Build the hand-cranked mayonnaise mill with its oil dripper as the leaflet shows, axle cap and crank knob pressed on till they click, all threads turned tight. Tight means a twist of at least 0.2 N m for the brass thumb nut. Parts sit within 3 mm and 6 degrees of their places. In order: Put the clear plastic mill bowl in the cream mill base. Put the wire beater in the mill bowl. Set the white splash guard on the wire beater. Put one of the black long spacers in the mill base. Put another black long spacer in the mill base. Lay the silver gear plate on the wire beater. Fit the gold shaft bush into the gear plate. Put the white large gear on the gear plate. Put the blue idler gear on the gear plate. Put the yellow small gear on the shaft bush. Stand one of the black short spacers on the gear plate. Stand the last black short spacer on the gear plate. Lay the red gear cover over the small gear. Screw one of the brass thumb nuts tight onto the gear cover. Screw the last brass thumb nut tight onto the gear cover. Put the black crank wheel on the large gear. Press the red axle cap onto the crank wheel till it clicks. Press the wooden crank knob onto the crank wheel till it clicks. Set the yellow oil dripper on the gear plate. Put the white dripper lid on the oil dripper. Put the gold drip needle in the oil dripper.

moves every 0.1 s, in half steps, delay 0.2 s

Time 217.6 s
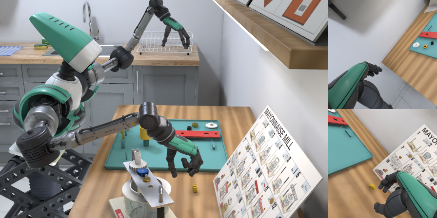C521 R511642492500600500596500530034t515523625i524571625m506571625r490541566l478539560e409619489 L512588707500600500408500540096t515512623i521394624m504394625r487393622l472396602e444608728

R508512509
hold
hold
hold
hold
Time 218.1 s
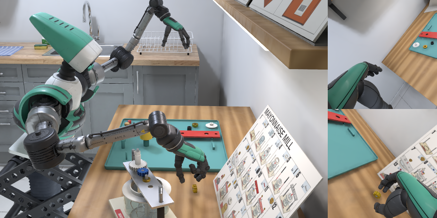C521 R515649497500600500595500533034t515523625i524571625m506571625r490541566l478539560e412620489 L512588706500600500408500540096t515512623i521394624m504394625r487393622l472396602e444608728

hold
R499498501
hold
R500498500
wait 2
R501500504500510500500
R504502507500522500500
R504504510500532500500
R505506512500538500500
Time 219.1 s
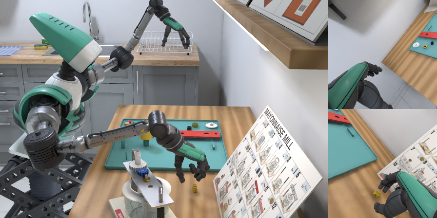C521 R516649498500600500595500530034t515523625i524571625m506571625r490541566l478539560e412620489 L512588706500600500408500540096t515512623i521394624m504394625r487393622l472396602e444608728

R505506512501538499500e496494498
R505508512501538499500e503492500
R505508512500538500500
R505512512500536500500
R504518507500524500500
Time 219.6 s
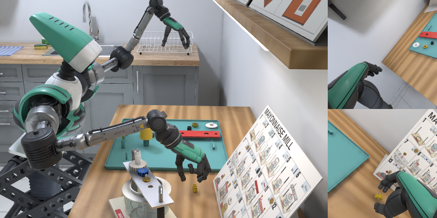C521 R517650500500600500600500499034t515523625i524571625m506571625r490541566l478539560e411619489 L512588706500600500408500540096t515512623i521394624m504394625r487393622l472396602e444608728

R500526503
R494524500
R490512498
R490502498
R492498500
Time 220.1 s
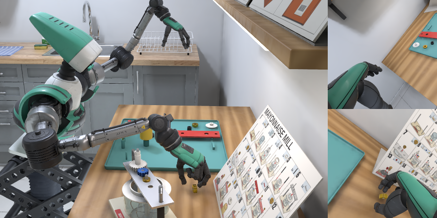C521 R517655502500600500598500482034t515523625i524571625m506571625r490541566l478539560e411620489 L512588706500600500408500540096t515512623i521394624m504394625r487393622l472396602e444608728

R492496500
R490494498
R490494498
R492494497
R493494498
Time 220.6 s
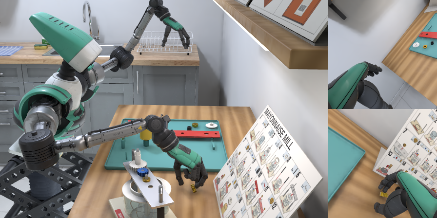C521 R515655501500600500598500482034t515523625i524571625m506571625r490541566l478539560e408620489 L512588707500600500408500540096t515512623i521394624m504394625r487393622l472396602e444608728

R493492498
R496488496
R500484492
R508486485
R511492479
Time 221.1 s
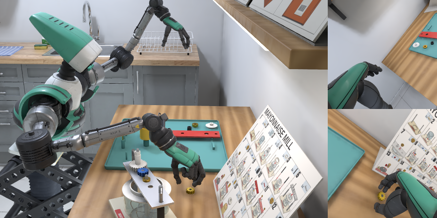C521 R513654500500600500598500482034t515523625i524571625m506571625r490541566l478539560e407620488 L512588707500600500408500540096t515512623i521394624m504394625r487393622l472396602e444608728

R510496481
hold
hold
hold
R501510499500510500500
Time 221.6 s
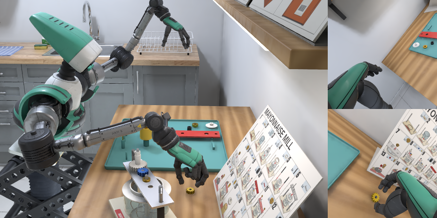C521 R515652497500600500598500482034t515523625i524571625m506571625r490541566l478539560e409620489 L512588706500600500408500540096t515512623i521394624m504394625r487393622l472396602e444608728

R504520499500518500500
R504526502500516500500
R501524501500510500500
R500522500
R500516500
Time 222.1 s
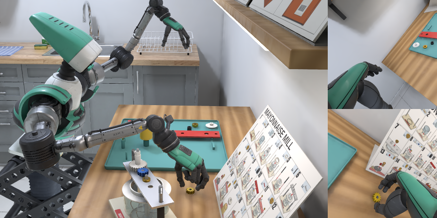C521 R516654497500600500597500474034t515523625i524571625m506571625r490541566l478539560e409620489 L512588706500600500408500540096t515512623i521394624m504394625r487393622l472396602e444608728

R500510500
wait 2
Rt500499499
Rt500505499i500497500m500497500
R499502499t500506500i500495500m500495500
R499500499t500505500i500495500
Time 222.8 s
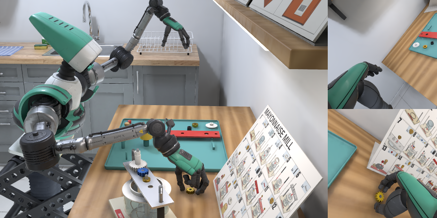C521 R516658497500600500596500471034t515523625i524571625m506571625r490541566l478539560e409621489 L511588707500600500408500540096t515512623i521394624m504394625r487393622l472396602e444608728

Rt500504500i500495500m500495500
Rt500505500i500495500m500495500
R500500500i500495500m500495500
Rt500505500i500495500m500495500
Rt500501500i500495500m500498500
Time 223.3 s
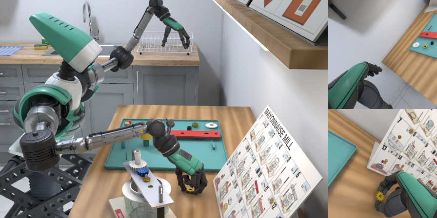C521 R516658497500600500596500471022t515528624i524564625m506564625r490541566l478539560e409621489 L512588707500600500408500540096t515512623i521394624m504394625r487393622l472396602e444608728

Rt500503499i499499499
Rt501508498i499498499m500497499r500500499l501500499
Rt501513496i499496498m500495497r500500497l501500497
Rt501513496i499495498
Ri499494499m500494498r500500497l501500497
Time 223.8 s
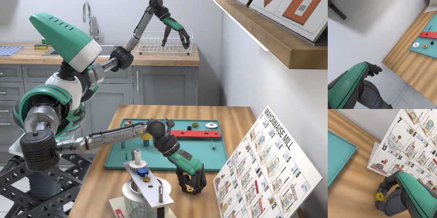C521 R516658497500600500596500471018t515529625i524561625m506561626r490541566l478539560e409621489 L512588707500600500408500540096t515512623i521394624m504394625r487393622l472396602e444608728

Ri499494498m500494498r500500497l501500497
R500496500t501511497
R500482500r500500497l500500498
R497464497l500500498
R487450485500496500500r500501497l500500498
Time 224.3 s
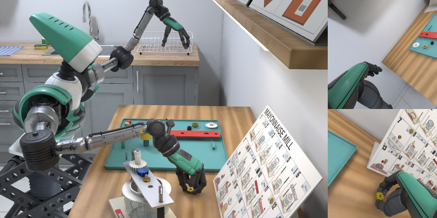C521 R516658497500600500596500471016t515531624i524561625m507561625r490540561l479539555e409621489 L512588707500600500408500540096t515512623i521394624m504394625r487393622l472396602e444608728

R475440472500492500500
R461432457500486500500
R453426448500484500500r499501498l500501499
R449424443500482500500
R449426443501482501500
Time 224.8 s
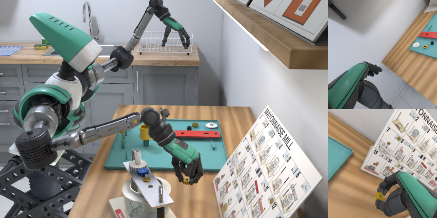C521 R513647493500600500597500475016t515531624i524561625m507561625r490541558l479539553e406619488 L512588707500600500408500540096t515512623i521394624m504394625r487393622l472396602e444608728

R449426443500484503500r500501499l500501499
R449426443499484501500
R448428442500482500500
R447436440500480500500
R447466440500482500500
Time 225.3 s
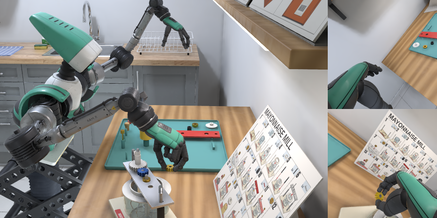C521 R499627477500600500600500492016t515531624i524561625m507561625r490542556l478541551e401617487 L512588706500600500408500540096t515512623i521394624m504394625r487393622l472396602e444608728

R451496445499484501500
R460512455499488501500
R472510469501490501500
R485506484
hold
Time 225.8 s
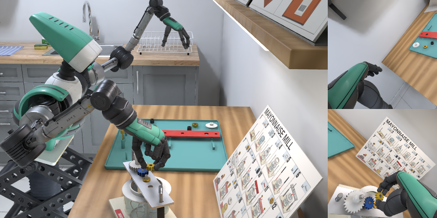C521 R487619464500600500600500506016t515531624i524561625m507561625r490543556l478541551e398616487 L512588706500600500408500540096t515512623i521394624m504394625r487393622l472396602e444608728

R500500500499500501500
hold
R500498500
hold
R500506500
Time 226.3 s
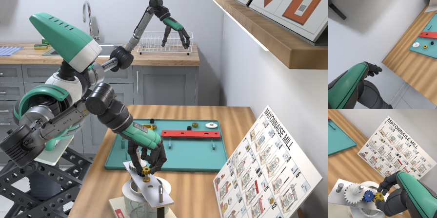C521 R484620461499600500600501510016t515531624i524561625m507561625r490543556l478541551e398616487 L512588707500600500408500540096t515512623i521394624m504394625r487393622l472396602e444608728

R500512500497498500500
R499512499
R499508499
R501504499
R503502500
R503500503500494500500
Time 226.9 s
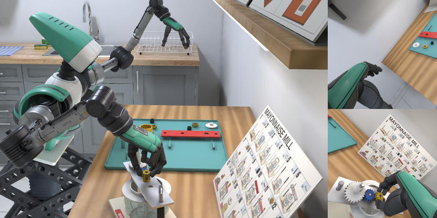C521 R484623461499600499599501510016t515531624i524561625m507561625r490543556l478541551e397617487 L512588706500600500408500540096t515512623i521394624m504394625r487393622l472396602e444608728

R501500504500486500500
R498498504500484500500
R496498501500488500500
R494498500500500500500
R496498498501512499500t500511497i499495499m499493497r500501500l500501500
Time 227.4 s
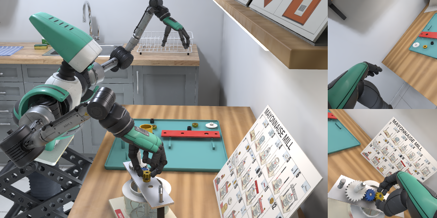C521 R484623462499600499598501518016t515531624i524561625m507561625r490543556l478541551e398617487 L512588706500600500408500540096t515512623i521394624m504394625r487393622l472396602e444608728

R496500496501520499500
R499500496500522500500
R502500496500520500500
R504498499500516500500
R503500500500506500500
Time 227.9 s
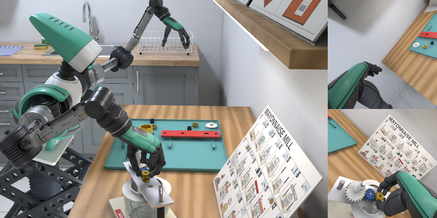C521 R484623461499600500600501508016t515531624i524561625m506561625r490543556l478542551e396617487 L511588706500600500408500540096t515512623i521394624m504394625r487393622l472396602e444608728

R503500503500496500500
R501500501500488500500
R499500501500484500500
R497504500
R499508501500496500500
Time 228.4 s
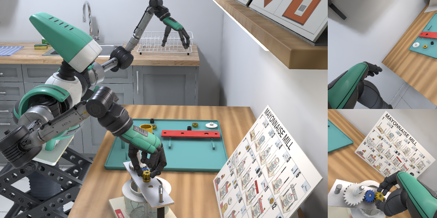C521 R484623461499600500600501504016t515531624i524561625m506561625r490543556l478542551e396617487 L512588707500600500408500540096t515512623i521394624m504394625r487393622l472396602e444608728

R499508501
R499508501
R499506499
hold
hold
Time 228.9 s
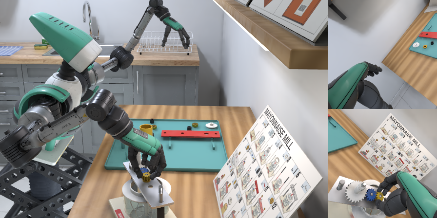C521 R484625461499600500599501510016t515531624i524561625m506561625r490543556l478542551e395617487 L512588707500600500408500540096t515512623i521394624m504394625r487393622l472396602e444608728

hold
Rt500506499i500497499m500497499
Rt500501500i500500501m500499500
Rt500499500i500501500m500501500
Rt500499500i500502500m500502500
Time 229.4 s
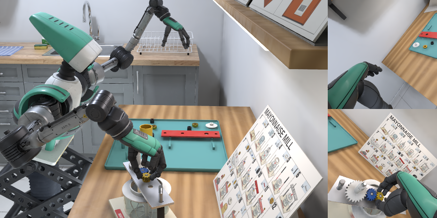C521 R484625461499600500599501510016t515530624i524561625m506561625r490543556l478542551e395617487 L512588707500600500408500540096t515512623i521394624m504394625r487393622l472396602e444608728

Rt500498500i500503500m500503500
Rt500498500i500503500m500503500
Rt500495500i500507500m500507500r500498503l500499503
Rt500496500r500499503
Ri500504500r500498507l501498506
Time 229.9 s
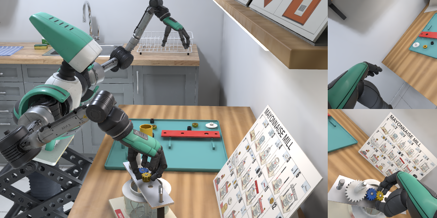C521 R484625461499600500599501510022t515527624i524564626m506564625r490543556l478542551e395617487 L512588706500600500408500540096t515512623i521394624m504394625r487393622l472396602e444608728

Rl501499503
Rr500500504l500500503
Rr500500502l500500502
Rr500500502
hold
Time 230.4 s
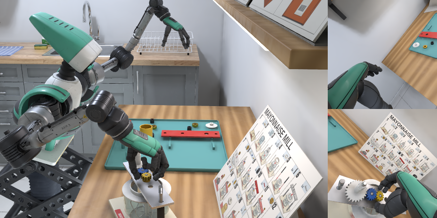C521 R484625461499600500599501510032t515524624i524570626m506570625r490541564l478540557e395617487 L512588706500600500408500540096t515512623i521394624m504394625r487393622l472396602e444608728

Rr500499501l501500501
R499488501t501503500i500497500m500499500l501499501
R499470501t501508499i499495499m500496499r500500499l501500500
R503450516t500503500i500497500m500499500r500500501l500500501
R511438539500498500500t500499500i500501500m500499500r500500501l500500501
R518438565i500502500r500500501
R522444585500496500500
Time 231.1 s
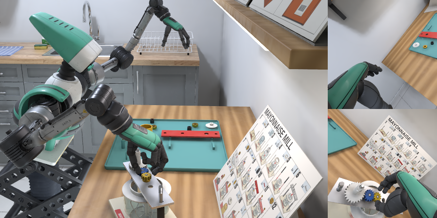C521 R484621461499600500599501510024t515528624i523566625m506568625r490540565l479539559e398616487 L512588706500600500408500540096t515512623i521394624m504394625r487393622l472396602e444608728

R524468599500496500500
R527500605500496500500
R528526606500496500500
R528534606501496501500
R527534608503496500500
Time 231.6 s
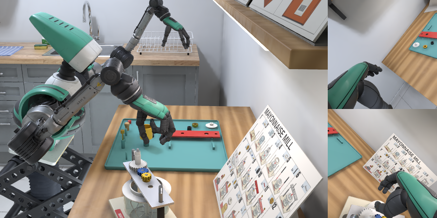C521 R490610483499600499599501513027t515526624i523568625m506568625r490540566l479539560e404615488 L512588707500600500408500540096t515512623i521394624m504394625r487393622l472396602e444608728

R527534608501494499500e510500499
R527534608e517498501
R527532608501496499500e527496506
R527534608503496500500
R528532606503496500500
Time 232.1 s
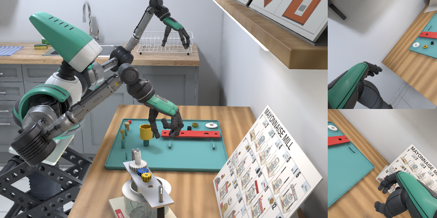C521 R497618511500600499599501516027t515526624i523568625m506568625r490540566l479539560e406616488 L512588706500600500408500540096t515512623i521394624m504394625r487393622l472396602e444608728

R528534606500496500500
R527534608500496500500
R527532608501496499500e557498521
R527532608501496499500e561498526
R525530606501496499500e562496530
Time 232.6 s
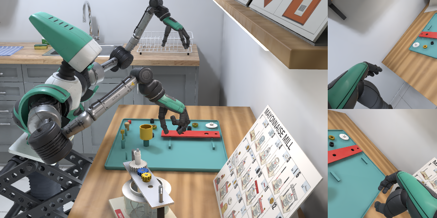C521 R504626535499600499598501519027t515526624i523568625m506568625r490540566l479539560e418616491 L512588706500600500408500540096t515512623i521394624m504394625r487393622l472396602e444608728

R528532606500496500500
R528530606500496500500
R527534605500496500500
R527534605501496499500
R528534606501496499500
